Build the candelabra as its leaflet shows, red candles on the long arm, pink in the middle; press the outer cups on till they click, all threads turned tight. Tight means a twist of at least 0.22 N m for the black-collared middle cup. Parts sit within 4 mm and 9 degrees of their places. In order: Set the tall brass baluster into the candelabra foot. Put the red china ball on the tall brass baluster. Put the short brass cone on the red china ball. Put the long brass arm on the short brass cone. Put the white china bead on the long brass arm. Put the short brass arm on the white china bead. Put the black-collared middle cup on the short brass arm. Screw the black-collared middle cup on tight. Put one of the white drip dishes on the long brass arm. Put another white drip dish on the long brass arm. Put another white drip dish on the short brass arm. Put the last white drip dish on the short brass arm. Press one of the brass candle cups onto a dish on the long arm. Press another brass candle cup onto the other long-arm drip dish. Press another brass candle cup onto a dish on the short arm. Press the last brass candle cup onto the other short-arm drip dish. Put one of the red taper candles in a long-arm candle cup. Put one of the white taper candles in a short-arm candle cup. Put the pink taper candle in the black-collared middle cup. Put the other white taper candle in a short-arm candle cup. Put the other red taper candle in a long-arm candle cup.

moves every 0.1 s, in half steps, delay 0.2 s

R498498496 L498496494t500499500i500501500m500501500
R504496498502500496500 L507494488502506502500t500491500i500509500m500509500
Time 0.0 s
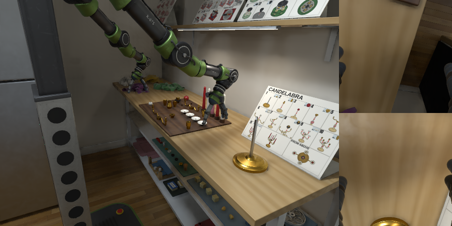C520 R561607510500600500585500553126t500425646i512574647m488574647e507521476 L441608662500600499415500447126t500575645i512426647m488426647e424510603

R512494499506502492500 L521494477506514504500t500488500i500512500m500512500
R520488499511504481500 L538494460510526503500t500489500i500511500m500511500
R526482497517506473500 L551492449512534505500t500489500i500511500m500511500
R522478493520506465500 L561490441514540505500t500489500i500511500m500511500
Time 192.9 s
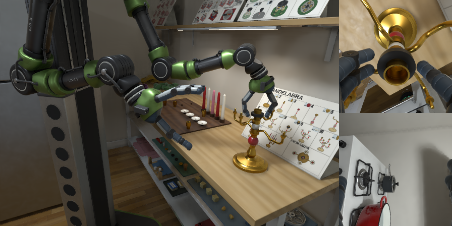C520 R513548368589514457513401494126t500425646i512574647m488574647e388535428 L588575448500600499596500471055t500537645i512465646m488465646e497539494

L498500502500430502500
L498500500500390502500
L500498498500370500500
L500498500502362500500t500495500i500505500m500505500
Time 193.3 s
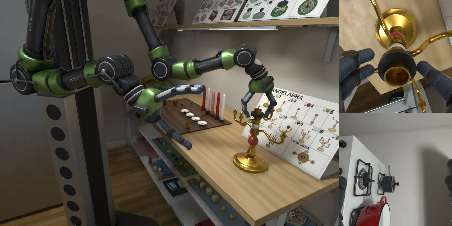C520 R513548368589514457513401494126t500425646i512574647m488574647e388535428 L587576448499600499600501502055t500537645i512465646m488465646e498538491

L500496500502358500500
L500496502502358500500t500495500
L500498502502358500500t500495500i500505500m500504500
L498496504504408500500t500499500i500501500m500501500
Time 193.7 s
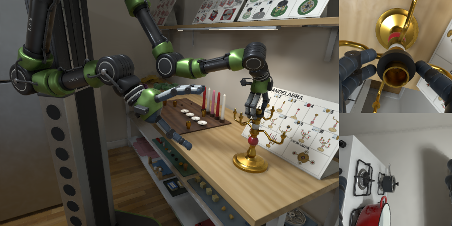C520 R513548368589514457513401494126t500425646i512574647m488574647e388535428 L588576447500600498566502575047t500533646i512469646m488469646e505531483

L498496502502498500500t500496499i500502500m500502500
L498498502502578500500t500493498i500504499m500505499
L496498502500624500500t500491498i500506499m500506499
L496498502500638498500i500505499
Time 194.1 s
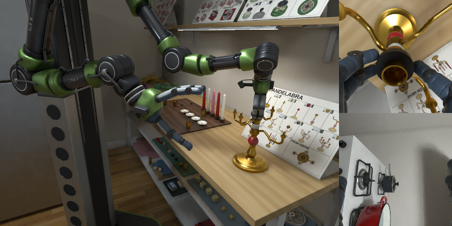C520 R513548368589514457513401494126t500425646i512574647m488574647e388535428 L588576448500600499550501587042t500530645i512471646m488471646e507529481

L496498500500642498500t500490498i500506499m500507499
L498498500500642496500
L498498498500642496500
L498496498498618496500i500504499
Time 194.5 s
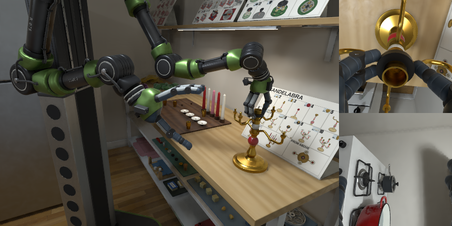C520 R513548368589514457513401494126t500425646i512574647m488574647e388535428 L588576448499600500597501523040t500530645i512473646m488472646e499536489

L496496498498574496500m500505499
hold
hold
hold
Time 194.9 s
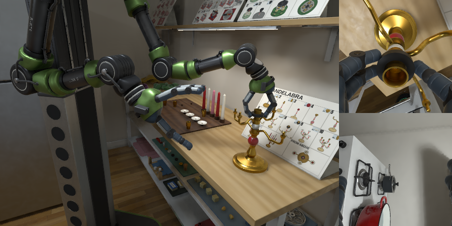C520 R513548368589514457513401494126t500425646i512574647m488574647e388535428 L588576448500600500596500472040t500530645i512473646m488472646e497538494

hold
L496498500500500500500
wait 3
Lt500491498m500505499
Lt500496500i500501500m500502500
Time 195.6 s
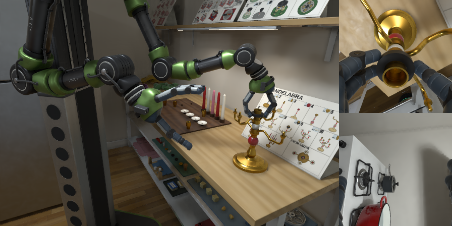C520 R513548368589514457513401494126t500425646i512574647m488574647e388535428 L588576448500600500596500472040t500530645i512473646m488472646e497538494

Lt500501500i500499500m500499500
Lt500502500i500498500m500498500
Lt500503500i500497500m500497500
Lt500503500i500496500m500496500
Lt500505500i500493500m500494500
hold
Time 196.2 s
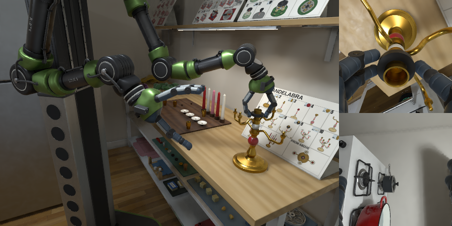C520 R513548368589514457513401494126t500425646i512574647m488574647e388535428 L588576448500600500596500471046t500534646i512471646m488470646e497539494

Lt500502500m500496500
hold
hold
Li500499501
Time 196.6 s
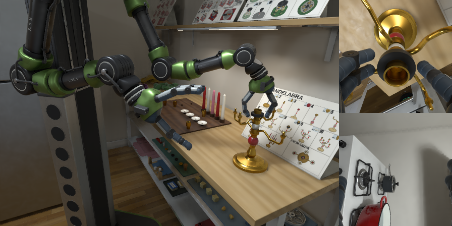C520 R513548368589514457513401494126t500425646i512574647m488574647e388535428 L588576448500600500596500471055t500537646i512465646m488465646e497539494

L498498500500498500500
L498498500500464500500
L496498500498420502500t500497500i500503500m500502500
L498498500498384500500t500489500i500510500m500510500
L498498500500370500500t500496499i500503499m500503500
L500496500502398498500t500499500i500502500
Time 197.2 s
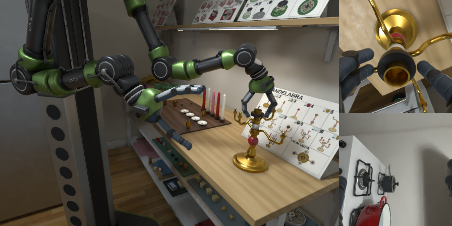C520 R513548368589514457513401494126t500425646i512574647m488574647e388535428 L587576448499600499600501498054t500536646i512465647m488465646e498537491

L500498500502440498500i500505500m500505500
Lt500493499i500506499m500505499
L498498502500496500500t500486497i500510498m500510498
L496498504500518500500t500482495i500511497m500511497
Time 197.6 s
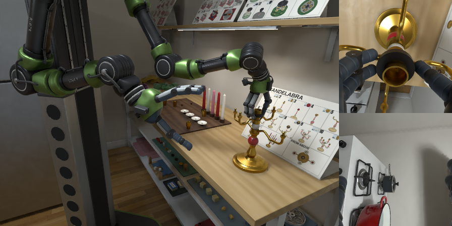C520 R513548368589514457513401494126t500425646i512574647m488574647e388535428 L588576447501600499587500550045t500533646i512471647m488471646e501534486

L498498502500542500500m500511497
L496498502500560500500t500484496i500512497m500513497
L496496502500566500500
L496496502500552498500
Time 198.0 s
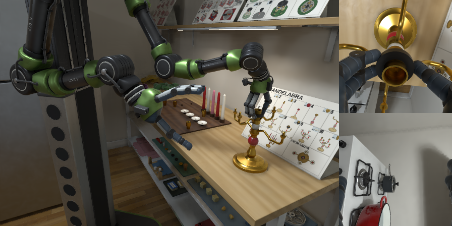C520 R513548368589514457513401494126t500425646i512574647m488574647e388535428 L588576448500600499592500539039t500529645i512473646m488472646e500536488

L496496502500532498500
hold
L496498500500506500500
hold
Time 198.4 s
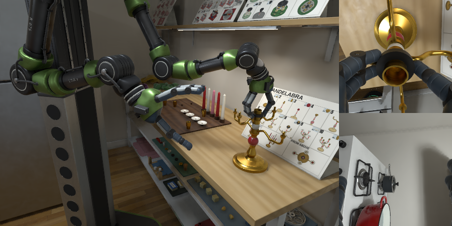C520 R513548368589514457513401494126t500425646i512574647m488574647e388535428 L588576448500600499599500513039t500529645i512474646m488473646e498537490

hold
Lt500486497i500509498m500511498
Lt500494499i500504499m500504499
Lt500501500i500499500m500499500
Lt500502500i500498500m500498500
Lt500503500i500497500m500497500
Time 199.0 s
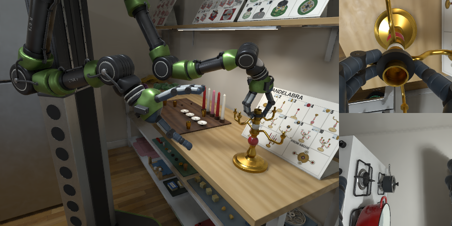C520 R513548368589514457513401494126t500425646i512574647m488574647e388535428 L588576448500600499599500513040t500530645i512474646m488472646e498537490

Lt500503500i500496500m500496500
Lt500506500i500492500m500494500
hold
Lt500503500m500496500
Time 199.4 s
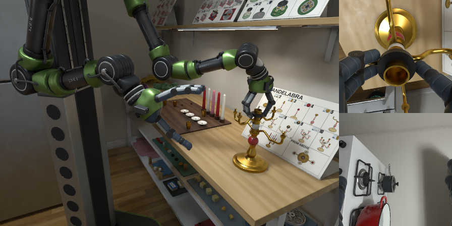C520 R513548368589514457513401494126t500425646i512574647m488574647e388535428 L588576448500600499599500512047t500534645i512471646m488469646e498537490

hold
Lt500499500
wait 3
L498498502
L498482502
L498462504t500503500i500497500m500497500
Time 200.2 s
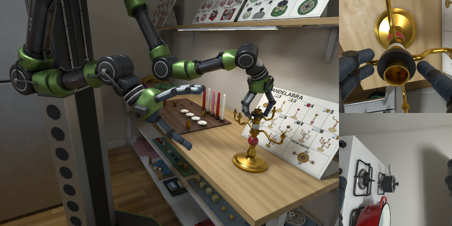C520 R513548368589514457513401494126t500425646i512574647m488574647e388535428 L588576448500600499599500512055t500537645i512465646m488464646e498537490

L493454518500494500500t500504500i500495500m500496500
L484460539500488500500
L472492570500480500500
L463524592500474502500
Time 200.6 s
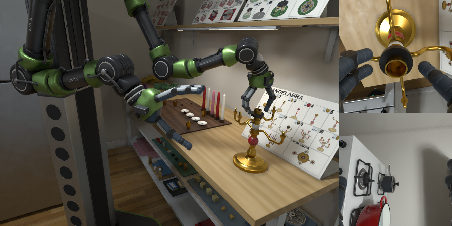C520 R513548368589514457513401494126t500425646i512574647m488574647e388535428 L587570450500600499599500514062t500540645i512461646m488462646e498537491

L458548608500470502500
L456556612500468502500
L454558613500468500500
L454560613502468500500
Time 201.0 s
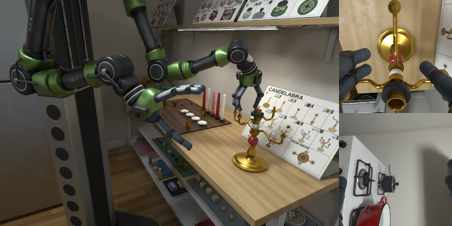C520 R513548368589514457513401494126t500425646i512574647m488574647e388535428 L581575467500600499595501530063t500541645i512460646m488461646e489542499

L454560611502468500500
L456560612502468502500
L456560612500468502500
L456560612500468500500
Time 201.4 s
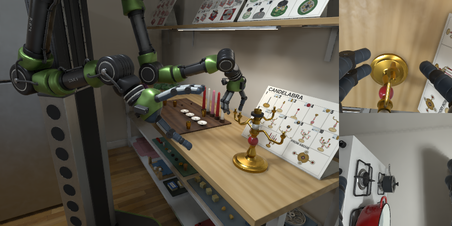C520 R513548368589514457513401494126t500425646i512574647m488574647e388535428 L573586486500600499588501548063t500541645i512460646m488461646e478546507

L454560613500468500500
L454558613502468500500
L454558611502468500500
L454560611502468500500
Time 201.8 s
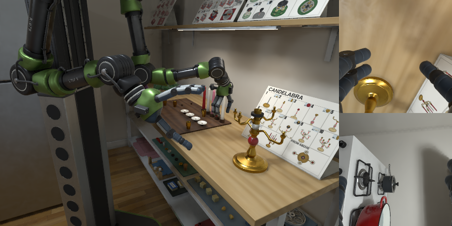C520 R513548368589514457513401494126t500425646i512574647m488574647e388535427 L566596505499600498577501564063t500541645i512460646m488461646e468548512

L454560611500468502500
L456560612500468500500
L458558610500468500500
L458556606502468500500
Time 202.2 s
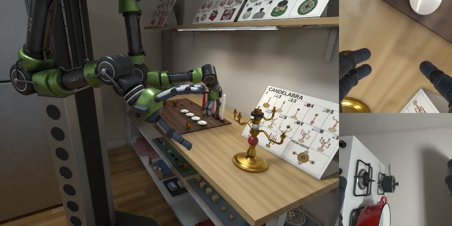C520 R513548368589514457513401494126t500425646i512574647m488574647e388535427 L559607524499600498564502577063t500541645i512460646m488461646e461548514

L463548590502474500500
L470538572502478500500
L480522545
hold
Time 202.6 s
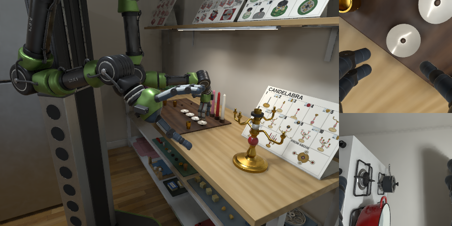C520 R513548368589514457513401494126t500425646i512574647m488574647e388535427 L552616541499600498550502587063t500541645i512460646m488461646e459548513

L496502506
hold
hold
hold
hold
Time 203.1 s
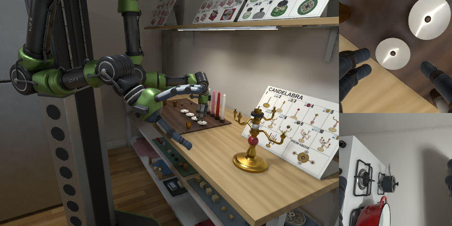C520 R513548368589514457513401494126t500425646i512574647m488574647e388535427 L551617543499600498548502588063t500541645i512460646m488461646e459548513

hold
hold
L500498498
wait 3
L496516498500498500500
L494532496500496500500t500496500i500504500m500504500
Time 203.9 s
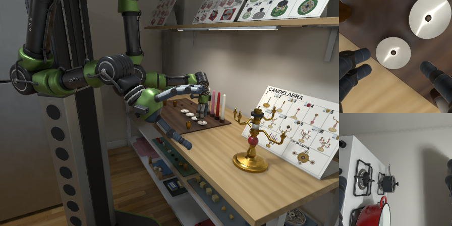C520 R513548368589514457513401494126t500425646i512574647m488574647e388535427 L551617543499600498548502588063t500541645i512460646m488461646e459548513

L492544496t500495500i500505500m500505500
L494544496t500495500
L496532498t500495500i500505500m500505500
Lt500495500i500505500m500504500
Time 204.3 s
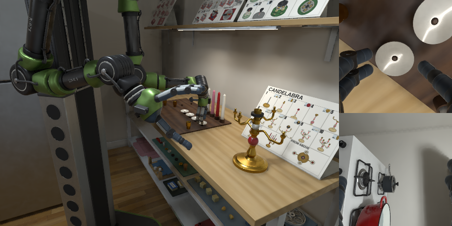C520 R513548368589514457513401494126t500425646i512574647m488574647e388535427 L550623543499600498546502589055t500537645i512464646m488465646e460548514

Lt500498500i500501500m500501500
Lt500496499i500502500m500503500
Lt500493499i500504500m500506500
Lt500492498i500505499m500507499
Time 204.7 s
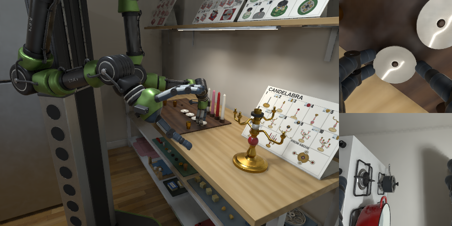C520 R513548368589514457513401494126t500425646i512574647m488574647e388535427 L550625543499600498546502589050t500534645i512467646m488466646e460548514

Lt500491499i500506500m500508499
Li500506499m500509498
Lm500509499
hold
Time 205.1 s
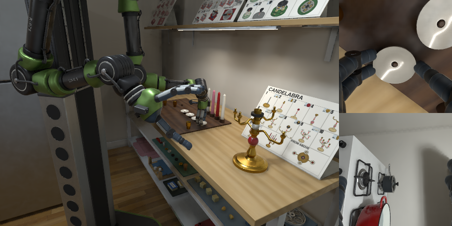C520 R513548368589514457513401494126t500425646i512574647m488574647e388535427 L550625543499600498546502589048t500533645i512468646m488467646e460548514

Lm500508499
L500498500
L500488500t500492499
L500478500t500493499i500504500
L500470500m500507499
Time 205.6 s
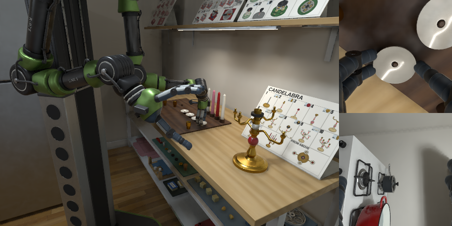C520 R513548368589514457513401494126t500425646i512574647m488574647e388535427 L550625543499600498546502589048t500533645i512469646m488467647e460548514

L498470500
L498478500
L498488500i500504499
Lt500494499
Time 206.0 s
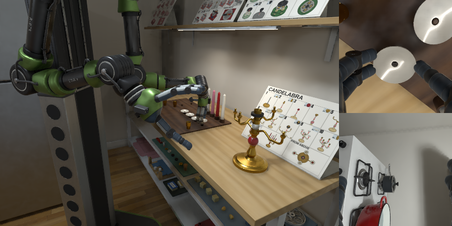C520 R513548368589514457513401494126t500425646i512574647m488574647e388535427 L551620543499600499546502589048t500533645i512468647m488467647e459548513

hold
hold
L497488484500506500500
L496476464500512500500
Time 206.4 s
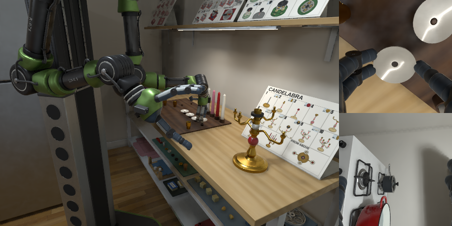C520 R513548368589514457513401494126t500425646i512574647m488574647e388535427 L550620543499600498546502589048t500533645i512468646m488467647e459548513

L495458436500522500500
L496446414500530500500
L495434398500536500500
L494430388500540500500
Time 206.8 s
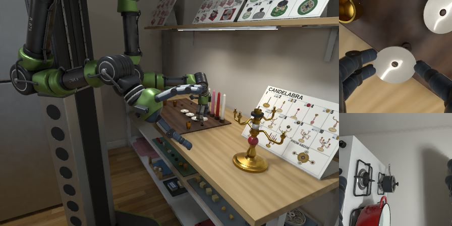C520 R513548368589514457513401494126t500425646i512574647m488574647e388535427 L550614534499600499555501583048t500533645i512468646m488467647e455548513

L496426384498542500500
L500426382498542502500
L506428384498542502500
L512428383498542500500
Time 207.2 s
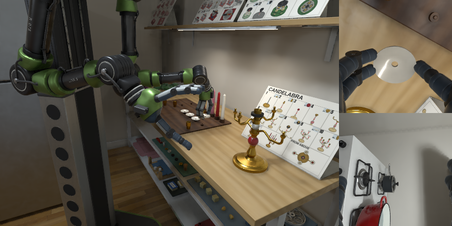C520 R513548368589514457512401494126t500425646i512574647m488574647e388535427 L550602514499600500574501568048t500533645i512468646m488467647e452548515

L516430383498540500500
L522430381498540500500
L526432382498540502500
L532432382498538502500
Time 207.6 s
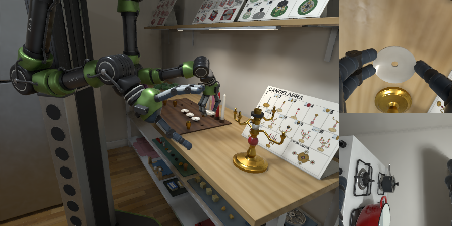C520 R513548368589514457513401494126t500425646i512574647m488574647e388535427 L552590495499600500588501548048t500533645i512468646m488467647e457548515

L536434384498538502500
L542434386498536500500
L546438385498536500500
L550438387498534500500
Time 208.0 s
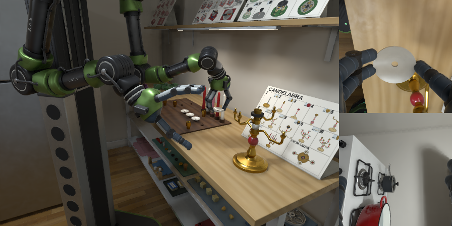C520 R513548368589514457513401494126t500425646i512574647m488574647e388535427 L558579475498600500596502527048t500533645i512468646m488467647e470548509

L554440389498534500500
L558442391498532500500
L563444395498532500500
L565444394498530500500
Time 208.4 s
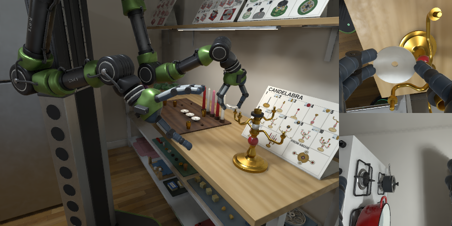C520 R513548368589514457513401494126t500425646i512574647m488574647e388535427 L568569455497600500600503507048t500533645i512468646m488467647e484544498

L567444394498530500500
L567444394498530498500
L569450394498530498500
L569462394498530498500
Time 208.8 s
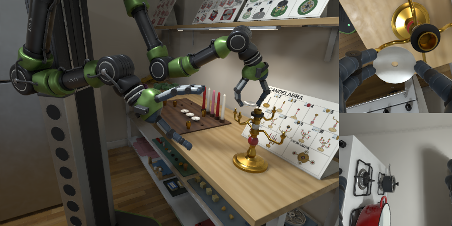C520 R513548368589514457513401494126t500425646i512574647m488574647e388535427 L579560437497600501599503489048t500533645i512468646m488467647e499535486

L567492396498530500500
L561528405498528500500
L544570430498522498500
L528596454498514498500
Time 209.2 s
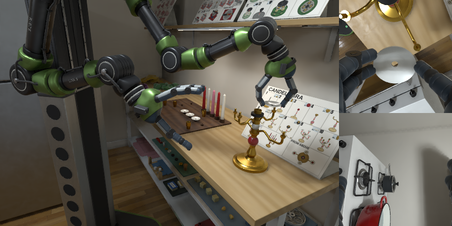C520 R513548368589514457513401494126t500425646i512574647m488574647e388535428 L591557419496600501596504472048t500533645i512468646m488467647e510524475

L511596479
L504576494
L498546502
hold
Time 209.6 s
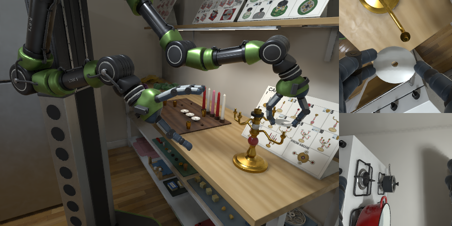C520 R513548368589514457513401494126t500425646i512574647m488574647e388535428 L595572412497600501594503466048t500533645i512468646m488467647e513520472

hold
hold
hold
hold
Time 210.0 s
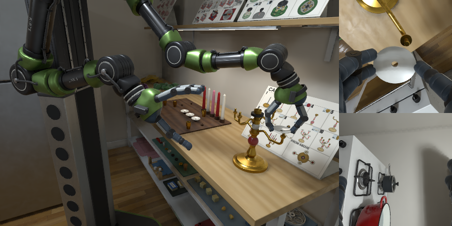C520 R513548368589514457513401494126t500425646i512574647m488574647e388535428 L595575413497600500594503466048t500533645i512468646m488467647e512521472

hold
hold
L498498504
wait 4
L500498506
L504500508
L507500512
L509500512
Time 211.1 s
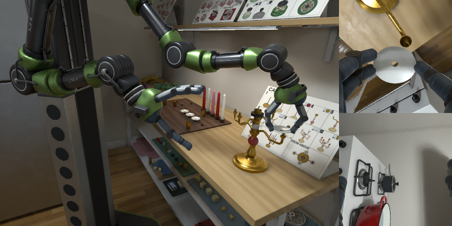C520 R513548368589514457513401494126t500425646i512574647m488574647e388535428 L595575413497600500594503466048t500533645i512468646m488467647e512521473

L509500512
L509500512500500498500
L509500512
L509500512
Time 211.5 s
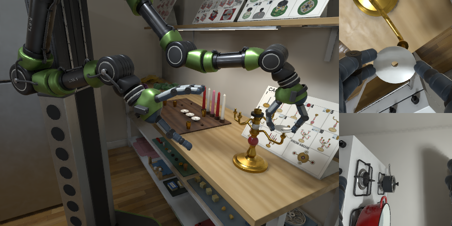C520 R513548368589514457513401494126t500425646i512574647m488574647e388535428 L597575415497600500594503466048t500533645i512468646m488467647e513521473

L509502512
L509502512
L509502512
L509504510
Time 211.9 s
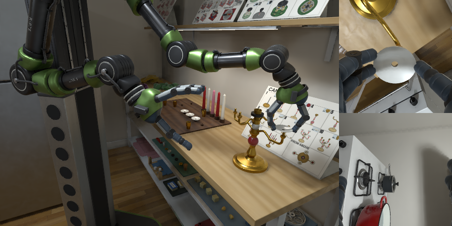C520 R513548368589514457513401494126t500425646i512574647m488574647e388535428 L599576416498600500594502466048t500533645i512468646m488467647e514521474

L504508508
L500510506
L498512504
L498512502
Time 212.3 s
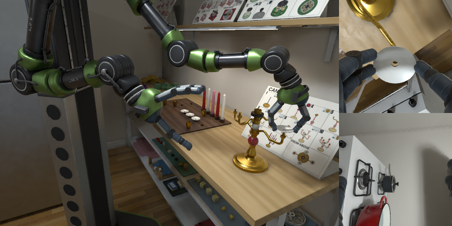C520 R513548368589514457513401494126t500425646i512574647m488574647e388535428 L600577418498600500594502466048t500533645i512468646m488467647e514520474

L498512502
L498514502
L498514502
L498512502
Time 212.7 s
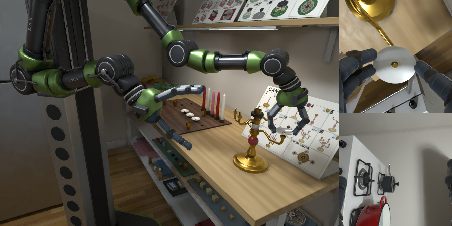C520 R513548368589514457513401494126t500425646i512574647m488574647e388535428 L600580418498600500594502466048t500533645i512468646m488467647e515520474

hold
hold
hold
Lt500495499m500506499
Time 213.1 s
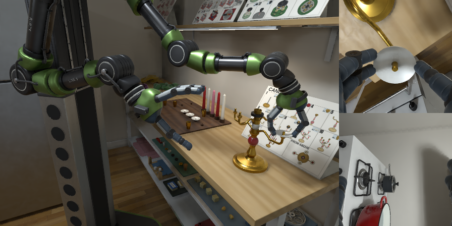C520 R513548368589514457513401494126t500425646i512574647m488574647e388535428 L600581418498600500594502466048t500533645i512468646m488467647e515520474

Lt500498500i500501500m500503500
Lt500501500i500499500m500499500
Lt500502500i500498500m500498500
Lt500503500i500497500m500497500
Lt500504500i500496500m500496500
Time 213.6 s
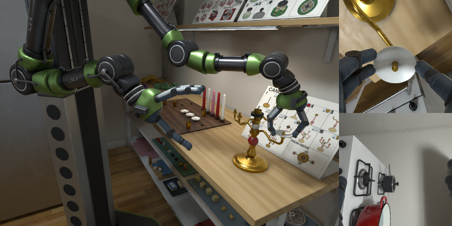C520 R513548368589514457513401494126t500425646i512574647m488574647e388535428 L600581418498600500594502466051t500535646i512467647m488466647e515520474

Lt500506500i500494500m500495500
hold
Lt500503500i500496500
hold
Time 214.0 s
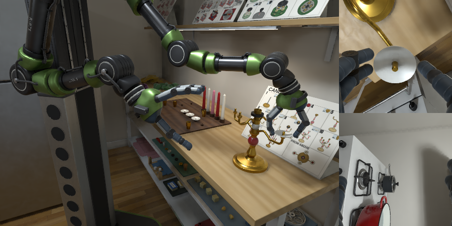C520 R513548368589514457513401494126t500425646i512574647m488574647e388535428 L600581418498600500594502466062t500541646i512462646m488461647e515520474

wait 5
L498482502
L498460502
L498424502
L498396504
